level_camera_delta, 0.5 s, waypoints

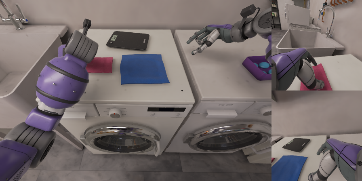R 230 284 465, -69 72 1, 3 2 100, 43, tips 15 7 124, 15 87 125, 6 44 74, -10 41 66. L -246 328 464, 4 73 68, 100 0 -5, 35, tips 15 -12 124, 15 -81 125, 6 -44 75, -10 -40 66. Camera 385, 0 77 63, 100 0 0

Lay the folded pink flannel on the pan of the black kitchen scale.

R500500500500500500501t500500500i500501500m500500500r500500500 L490538503501498500501t500500500i500500500m500501499r500500500
